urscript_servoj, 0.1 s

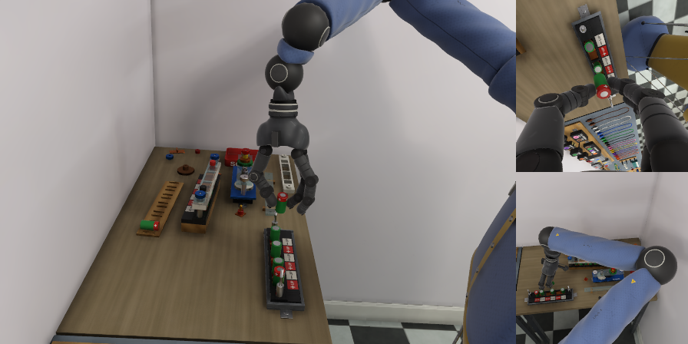R joints 116 28 -106 123 -63 25 2, 562 8 164, -17 17 -97, -98 -13 15, 31, tips 0 -20 175, 15 17 178, -15 50 178. Torso joints 591. Base. Camera 265 726 611, 40 -80 -45, -87 -48 8
servoj([2.0230, 0.4910, -1.8583, 2.1495, -1.0977, 0.4415, 0.0267])
rq_move(203)
set_thumb([0.000, -0.020, 0.175])
set_index([0.015, 0.017, 0.178])
set_middle([-0.015, 0.050, 0.178])
set_torso([0.591])
set_base([0.000, 0.000, 0.0000])

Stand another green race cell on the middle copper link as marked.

servoj([1.9538, 0.4677, -1.8413, 2.1566, -1.0692, 0.3915, 0.0596])
rq_move(228)
set_thumb([0.000, -0.015, 0.173])
set_index([0.015, 0.008, 0.175])
set_base([0.000, 0.000, 0.0001])
